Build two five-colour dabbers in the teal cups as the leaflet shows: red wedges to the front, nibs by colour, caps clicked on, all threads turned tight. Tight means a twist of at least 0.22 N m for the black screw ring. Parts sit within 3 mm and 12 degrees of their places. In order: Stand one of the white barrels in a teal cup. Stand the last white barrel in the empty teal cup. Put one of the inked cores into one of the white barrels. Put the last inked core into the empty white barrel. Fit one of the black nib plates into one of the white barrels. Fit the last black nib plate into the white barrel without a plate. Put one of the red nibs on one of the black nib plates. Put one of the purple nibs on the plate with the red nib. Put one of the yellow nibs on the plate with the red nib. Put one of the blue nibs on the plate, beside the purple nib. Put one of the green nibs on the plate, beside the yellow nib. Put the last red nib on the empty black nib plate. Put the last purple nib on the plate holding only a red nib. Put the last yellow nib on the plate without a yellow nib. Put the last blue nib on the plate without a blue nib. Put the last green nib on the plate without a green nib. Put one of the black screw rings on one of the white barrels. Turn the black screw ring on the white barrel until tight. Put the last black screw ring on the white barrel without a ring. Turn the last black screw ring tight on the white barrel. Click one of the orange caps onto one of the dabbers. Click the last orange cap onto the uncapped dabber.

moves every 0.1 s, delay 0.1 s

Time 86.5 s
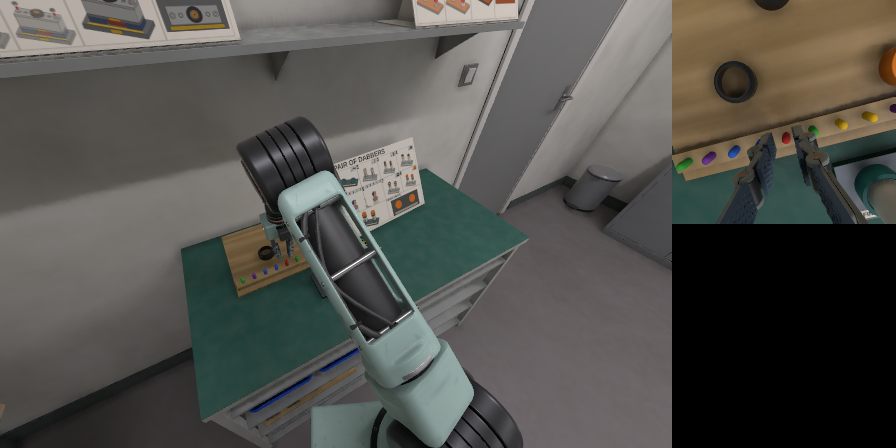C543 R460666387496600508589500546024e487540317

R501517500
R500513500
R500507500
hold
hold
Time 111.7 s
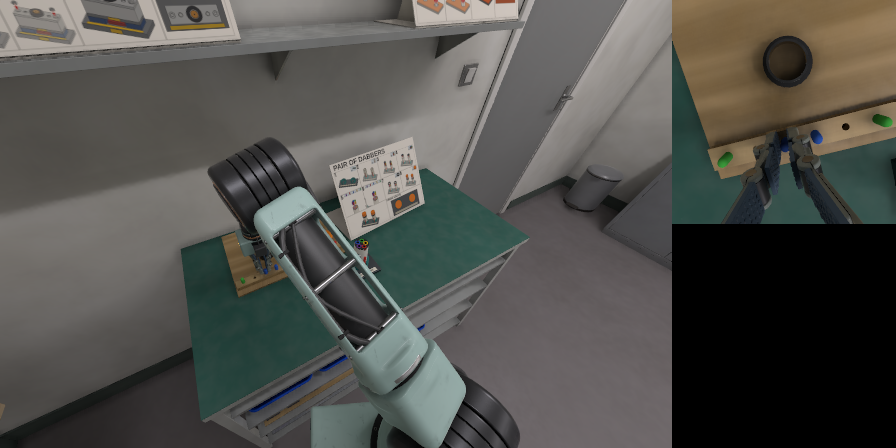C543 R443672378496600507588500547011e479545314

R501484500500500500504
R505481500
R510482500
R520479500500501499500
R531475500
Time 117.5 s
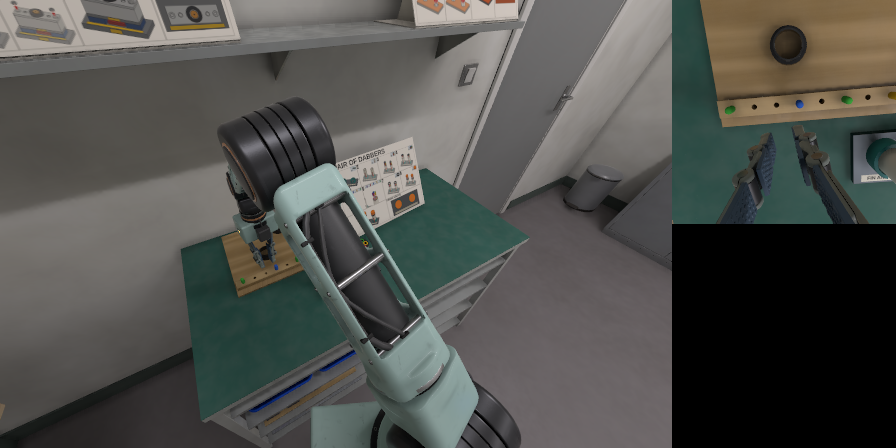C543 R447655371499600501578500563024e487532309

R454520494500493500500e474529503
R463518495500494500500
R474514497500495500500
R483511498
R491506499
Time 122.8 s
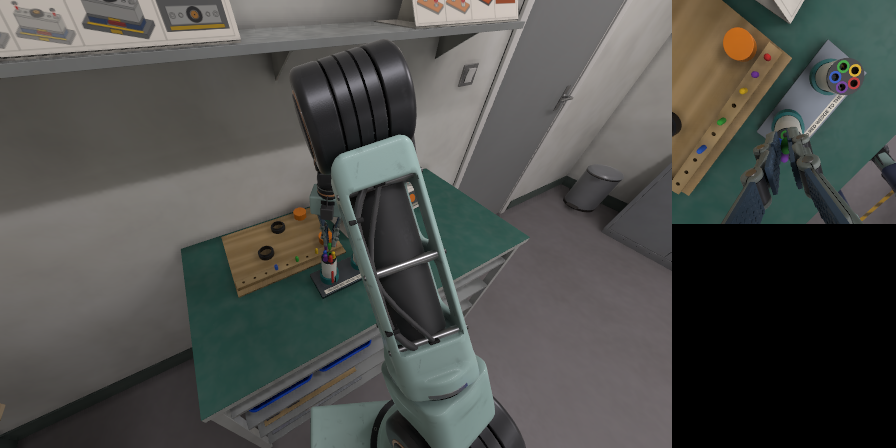C543 R499642380500600501599500484011e505521308

R500500500
R500502500499500500500
R501504500497500500500
R501506501497500500500
R500506501498500500500
R500506500
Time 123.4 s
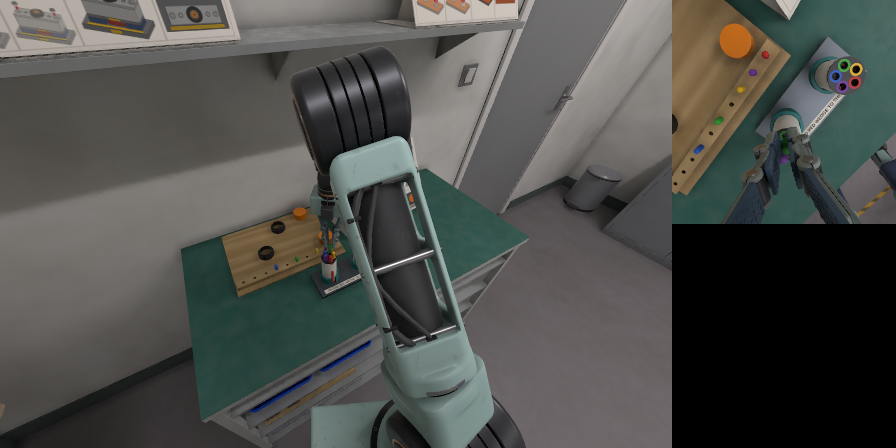C543 R499644380500600497599499484011e505523310

R500505500
R500505500
R500506500
R500506500
R500506500
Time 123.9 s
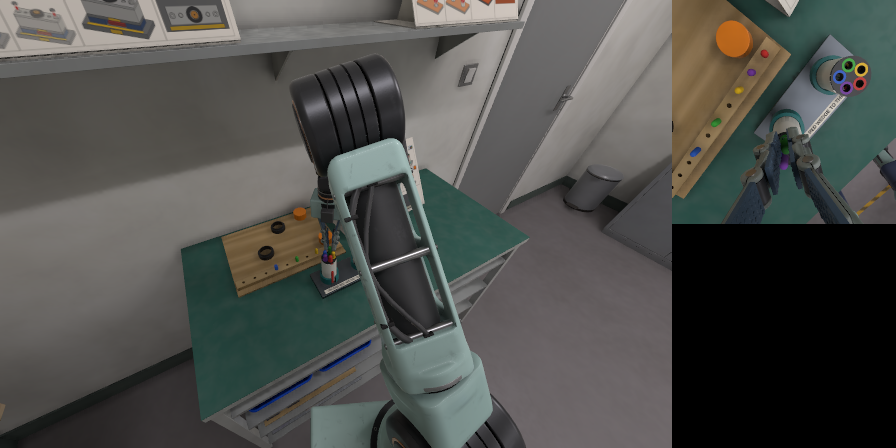C543 R499647380500600497599499484011e504524312

R500506500
R500506500
R500504500
R500500500
hold
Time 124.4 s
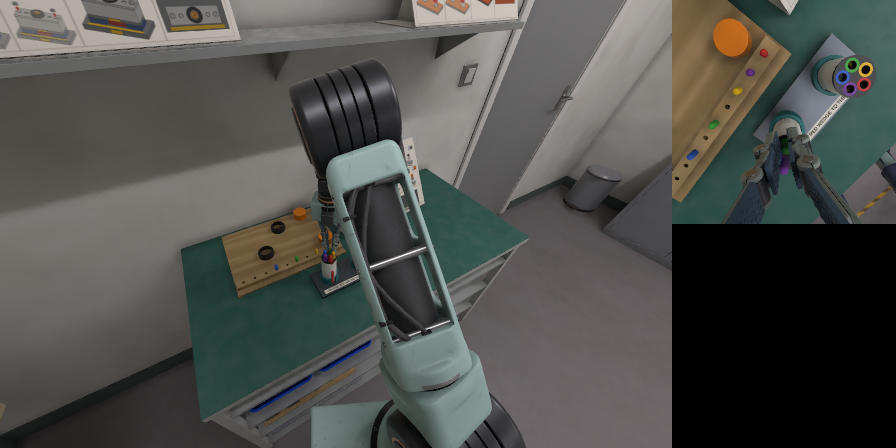C543 R499649380500600497599499484011e504525313

hold
hold
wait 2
R500500500500500500510
R500500500500500500506
hold
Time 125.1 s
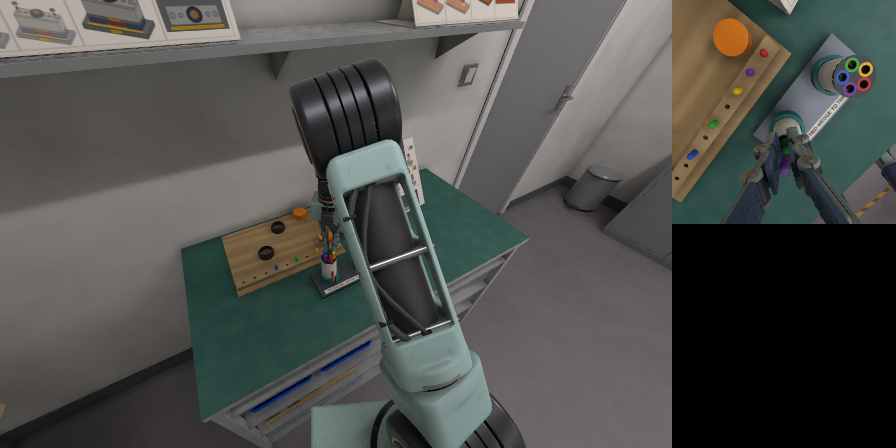C543 R499649380500600497599499484012e504525313

hold
R500497500
R500490500
R500484500
R500484501500499500500
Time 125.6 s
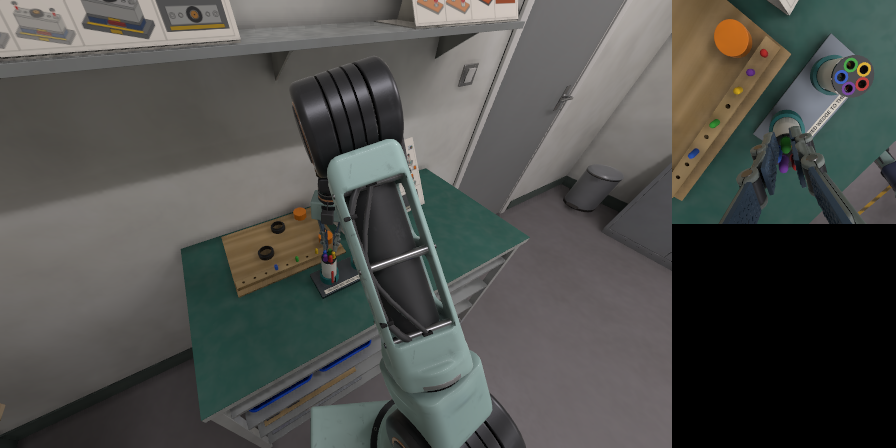C543 R499647380500600497599499484017e504524312

R501488506501497500507
R502498514502492500500
R503507524503487500500
R503517535504482500500
R503524541505478500500
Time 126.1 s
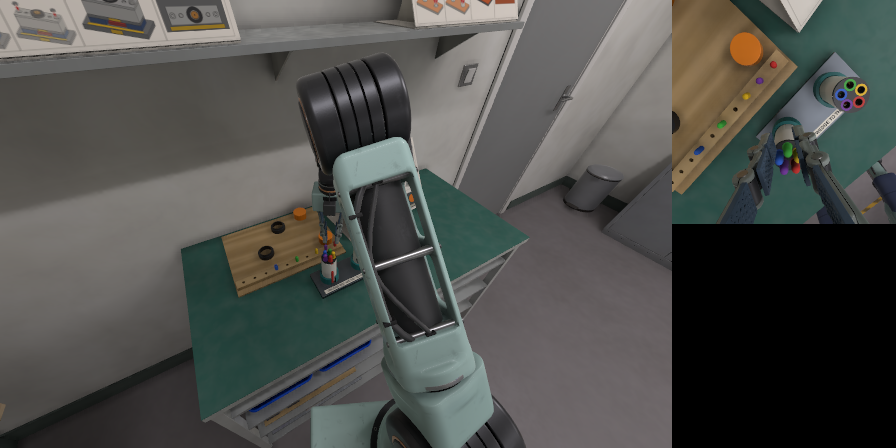C543 R500643386500600500600500496024e506525313

R504529541505478501500
R504532537505480502500
R504531528505484502500
R502528519504489501500
R501521511503494500500
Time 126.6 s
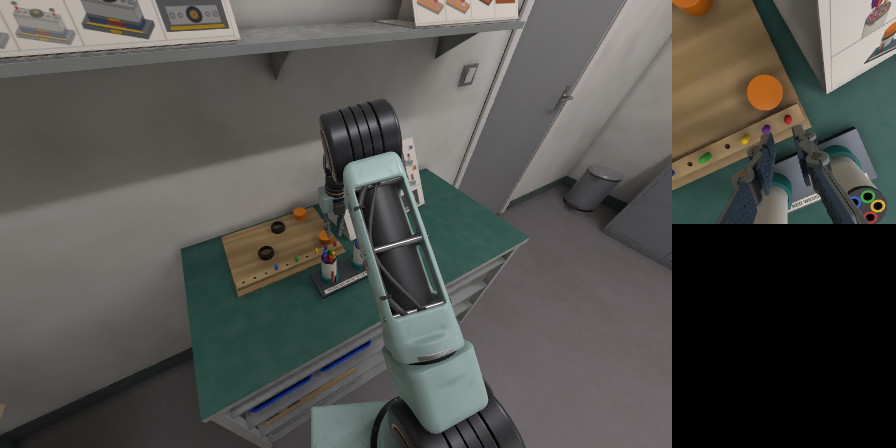C543 R502659405497600506595501532024e510539328

R500515505
R500507501
hold
hold
hold
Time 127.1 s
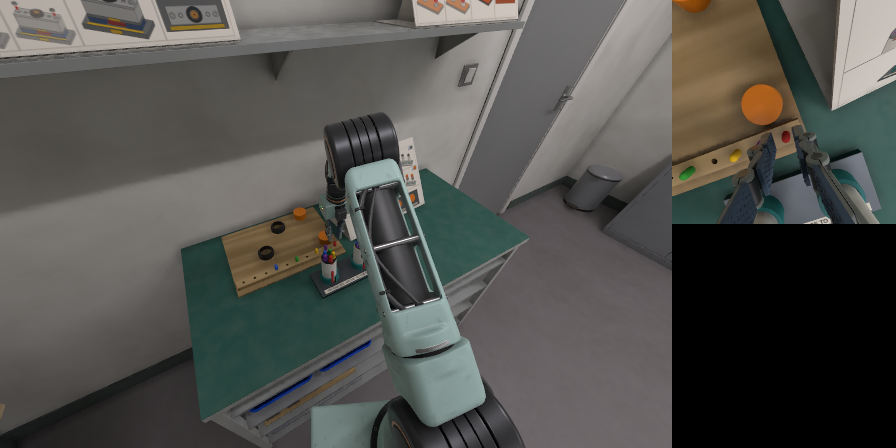C543 R502666408497600508593500537024e510543332

R501508500
R501515499
R501517499
R500514499500499501500
R500508500
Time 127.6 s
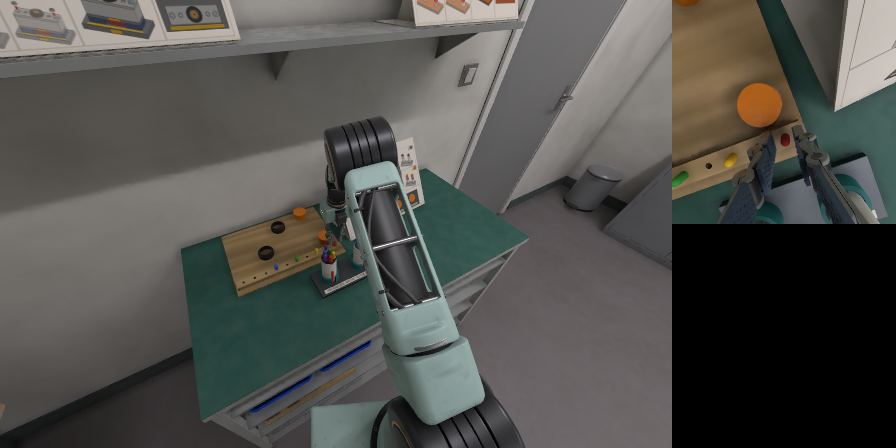C543 R502670408497600508593500537024e510545333

R500503500500500500500
hold
hold
R500500500500500500484
hold
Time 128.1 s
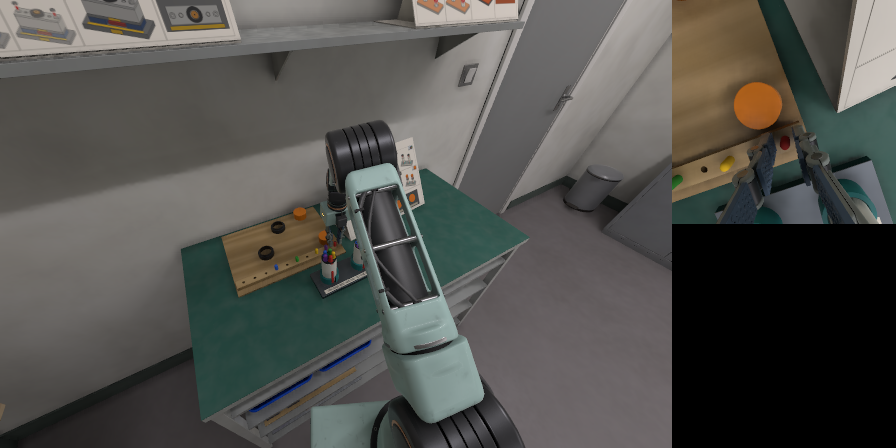C543 R502672408496600508593500538024e511547334

hold
hold
hold
hold
R500498500500500500496
R500490500
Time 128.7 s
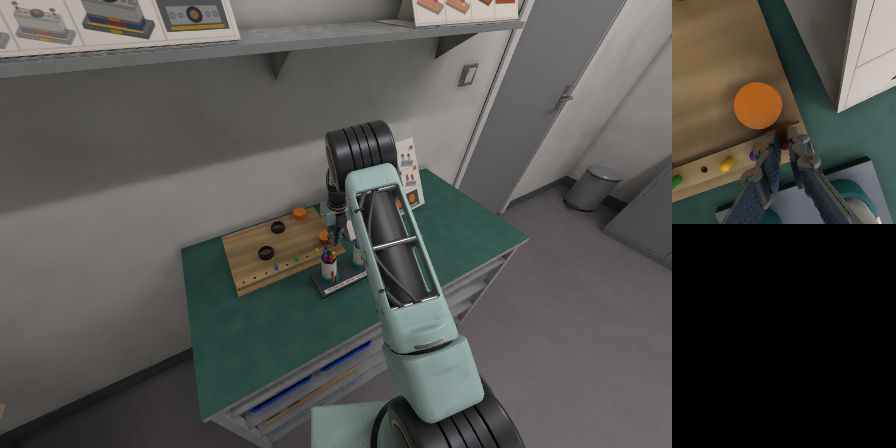C543 R502672408496600508593500538011e511547334

R501480499
R504469496500501500500
R508462492499502500500
R517456484499503500500
R527455476499505500500
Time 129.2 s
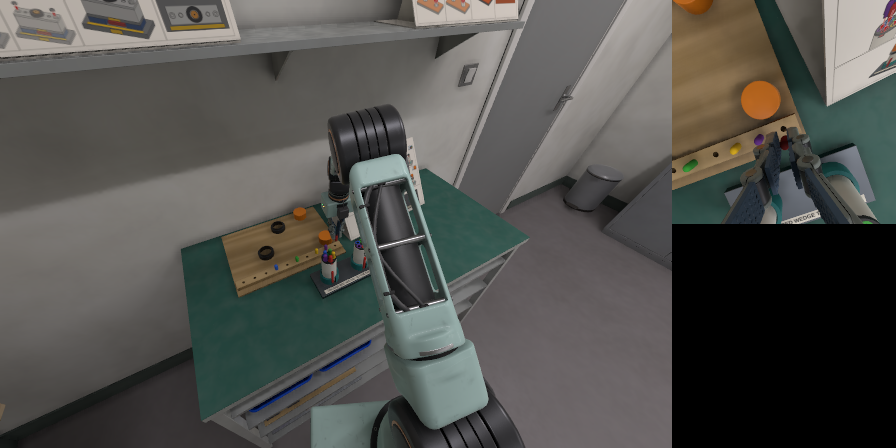C543 R504660406496600509593500536011e512538329

R533461470499506500500e512465469
R536469468499507500500
R533480470499507499500
R529489475499506499500
R520499482499504499500
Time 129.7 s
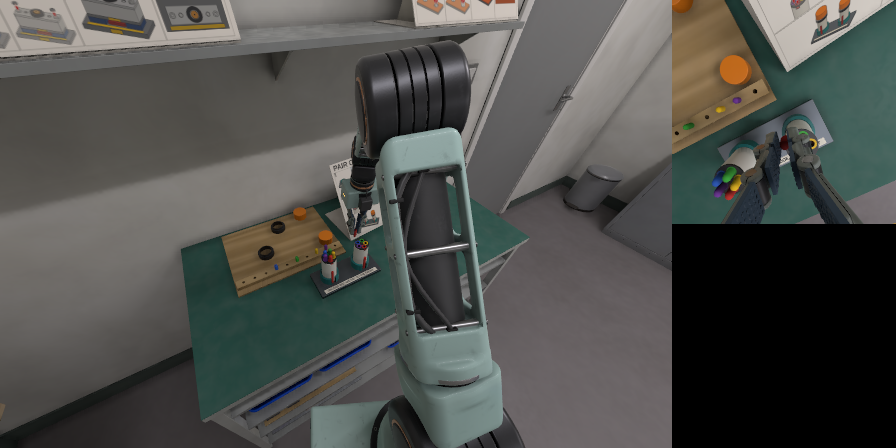C543 R520641391497600509597500526011e519520313

R512506490499502500500
R506506495
hold
R500500500
hold
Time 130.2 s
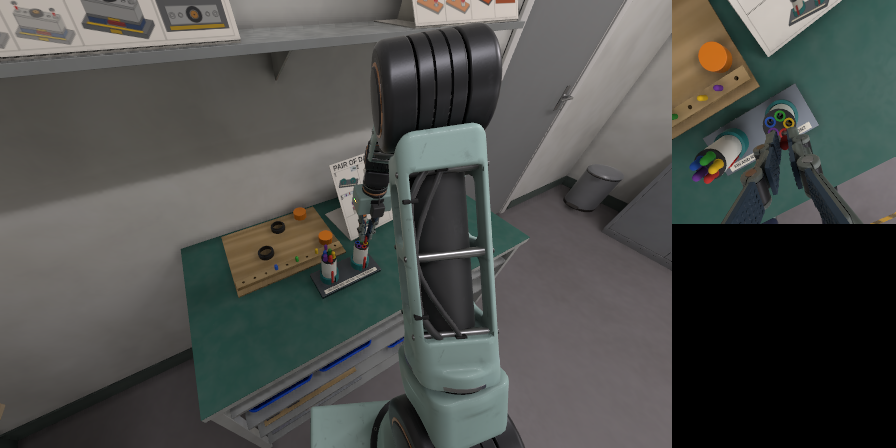C543 R526642386498600508598500522011e522518310

hold
R500502501
R499505501
R499506501501500500500
R500506501
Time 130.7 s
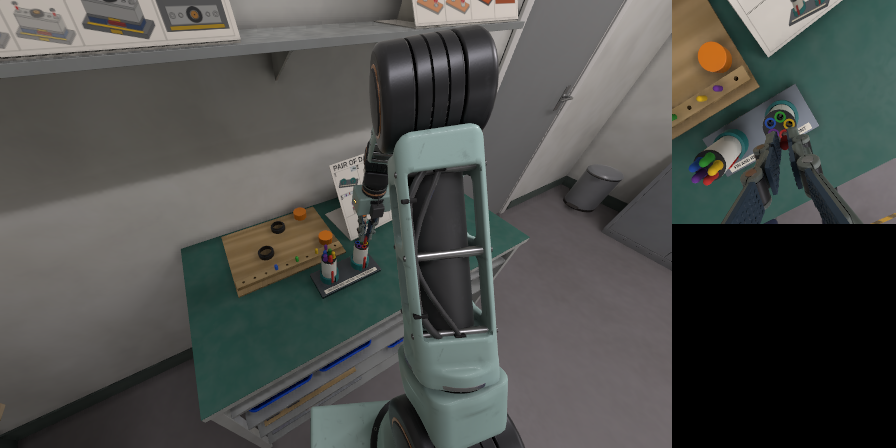C543 R526643386498600508598500522011e521519311

R500505500
R500506500
R500506500
R500506500
R500506499
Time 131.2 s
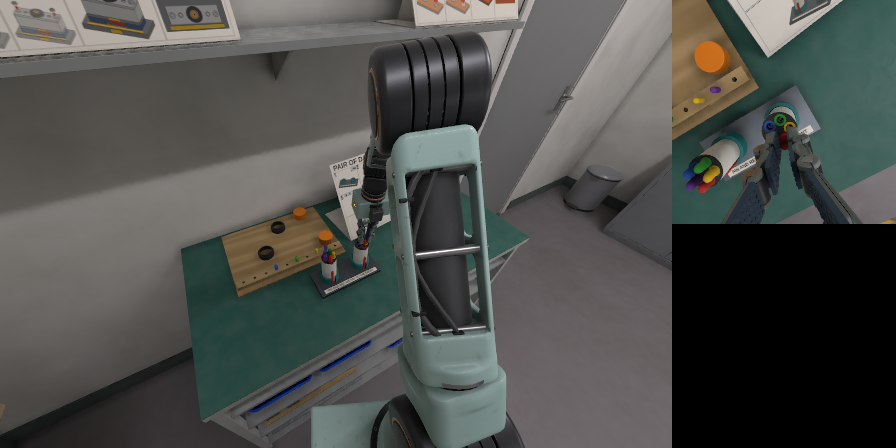C543 R526646386498600509598500522011e521519312

R500500500
hold
hold
hold
hold
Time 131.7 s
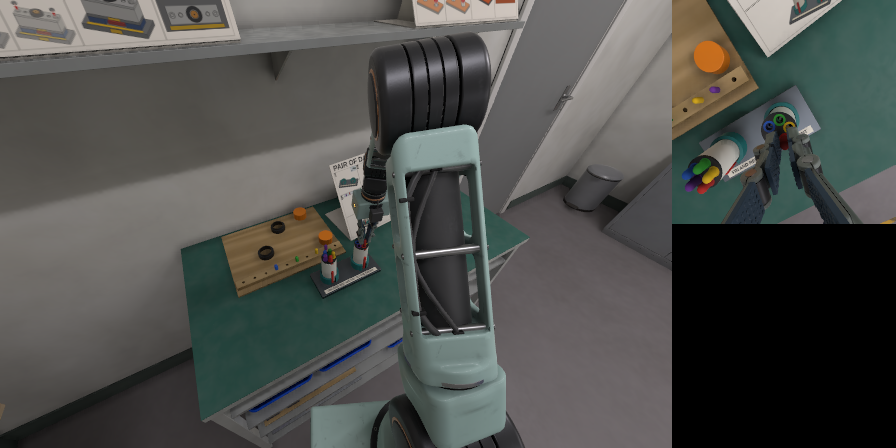C543 R526646386498600509598500522011e521520312

hold
R500495499
R500491499
R500490499
R500492500
R500495501
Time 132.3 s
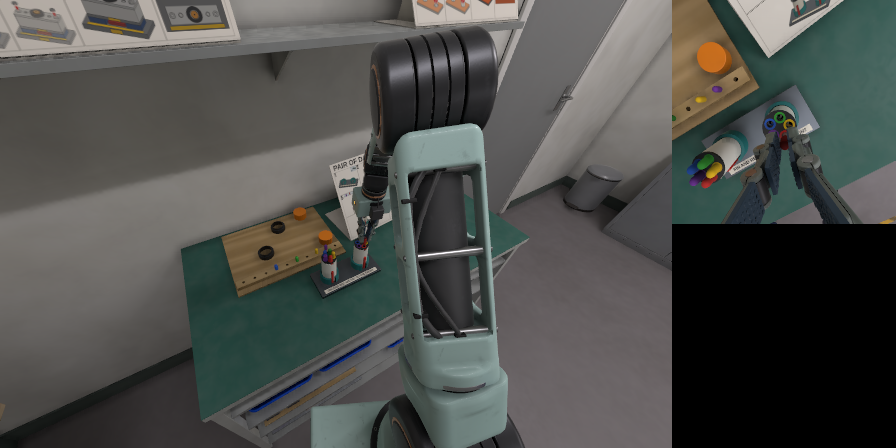C543 R526643386498600509598500522011e522518311

hold
R500500500
hold
hold
R500503500
R500505500500500501500
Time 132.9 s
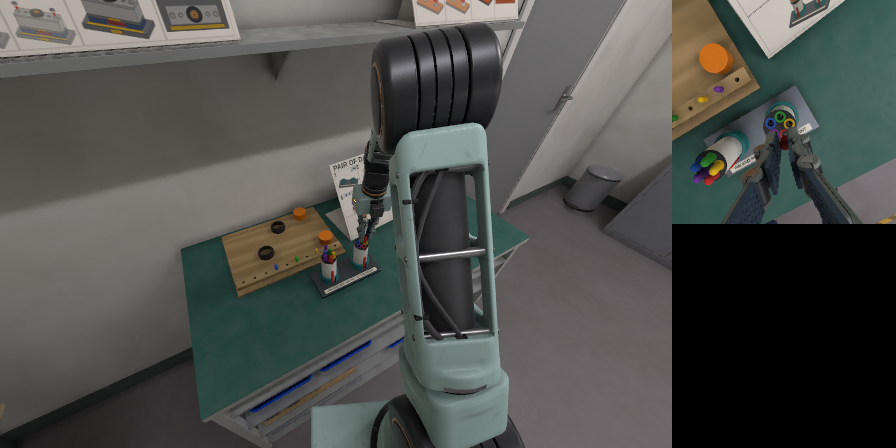C543 R526642386498600509598500522011e522518310

R500506499
R500506499
R499506500
R500506500
R500505500
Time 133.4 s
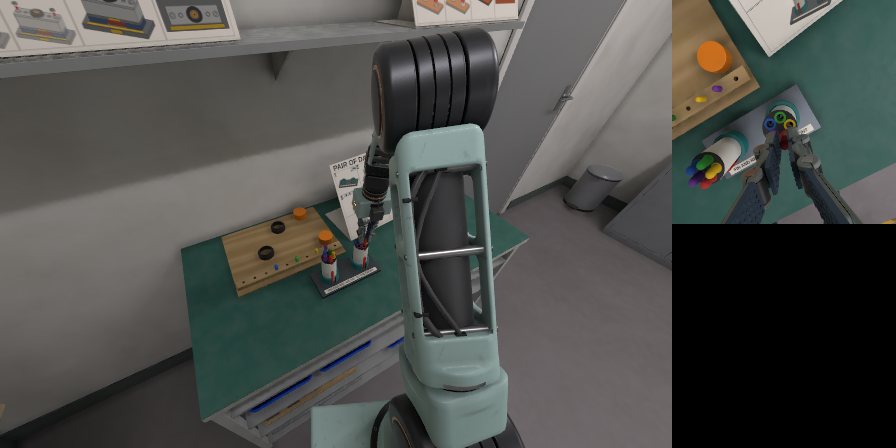C543 R526645386497600509598501522011e522519312

R500506500
R500506500
R500506500
R500505500
R500504500
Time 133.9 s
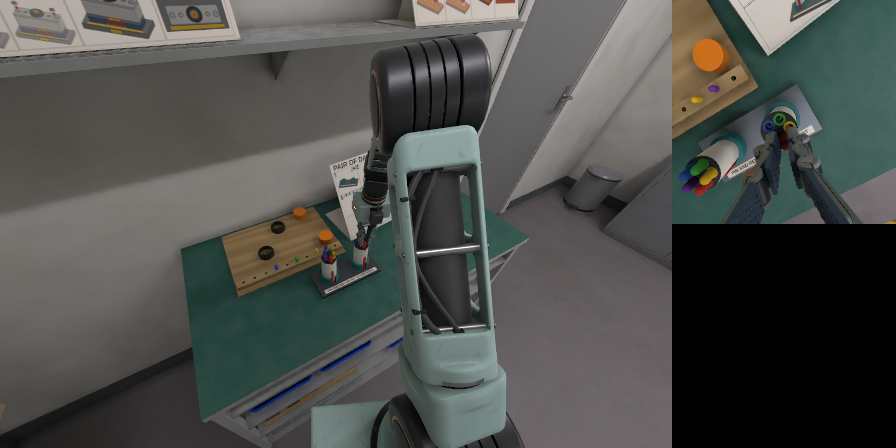C543 R526648386497600509598501522011e522520313

hold
R500500500
hold
hold
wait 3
R500500501500500500510
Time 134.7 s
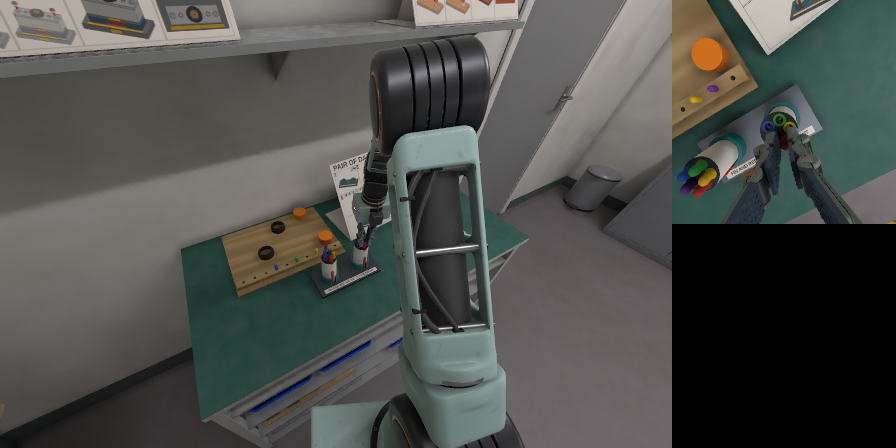C543 R526649386497600509598501522011e522520313

R500500501500501500506
hold
hold
R500495500
R500486499
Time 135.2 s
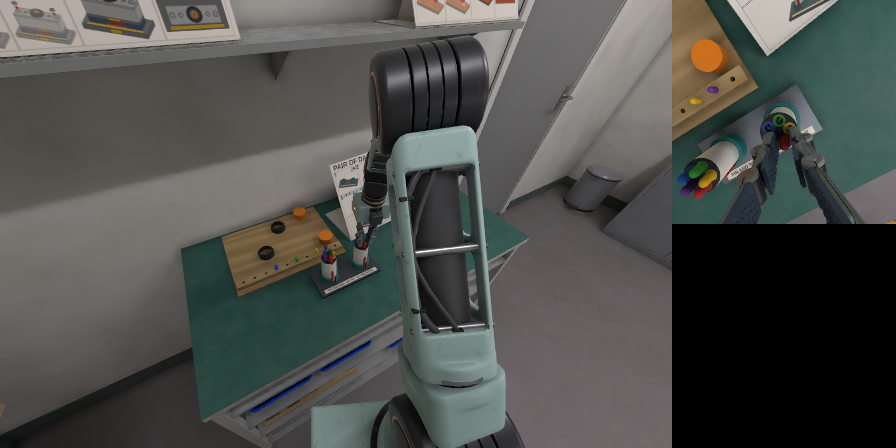C543 R526648386497600509598501521017e522520314

R498480500500499500500
R495482502500498500500
R487490508499497499507
R476500514498495499500
R464511520497492499500
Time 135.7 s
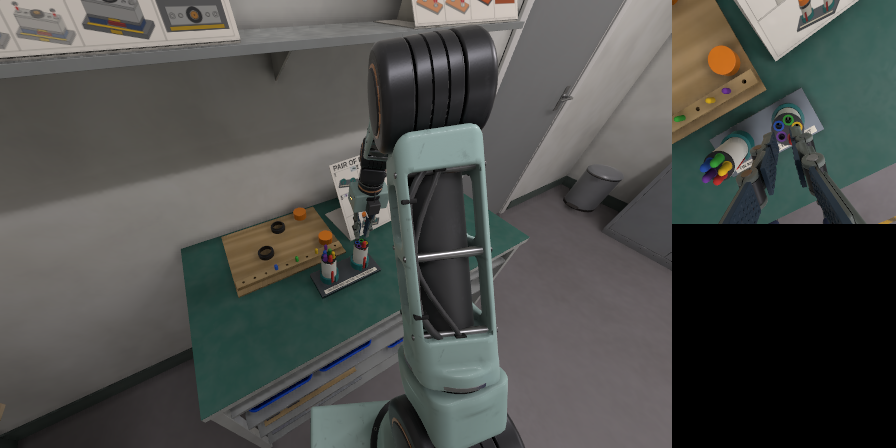C543 R522641388497600509597501525021e521518311

R458521524496490499500
R456528525497490498500
R456532524498490498500
R463532521498491499500
R472531516498493500500
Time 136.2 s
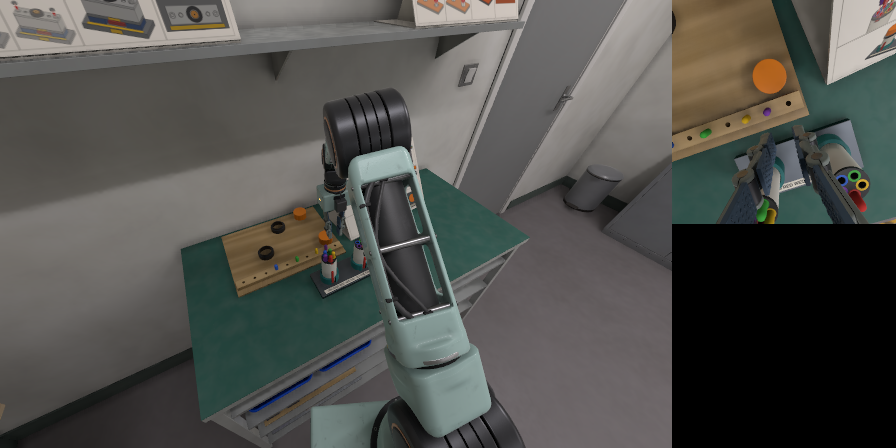C543 R500654401500600501591500542024e511534325

R483527511500496500500
R491521506501498500500
R496513502
R499506501
hold
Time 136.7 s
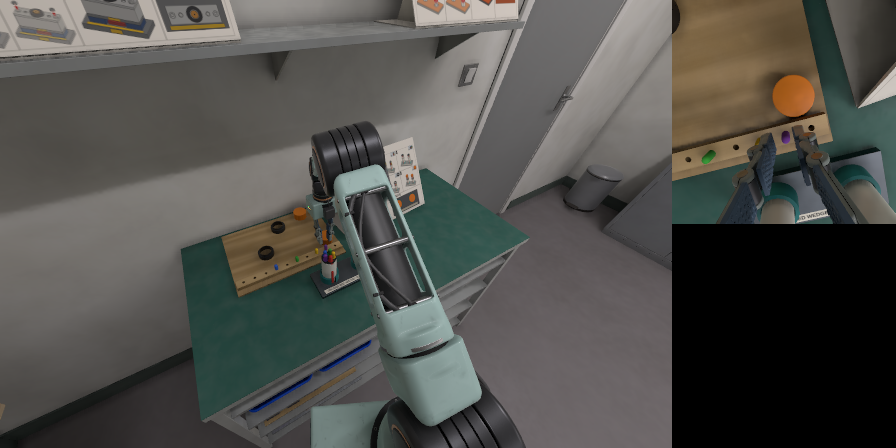C543 R493665405500600500588500547024e506546332

R500500500
hold
R500503499
R501511498
R501516498
R501516499
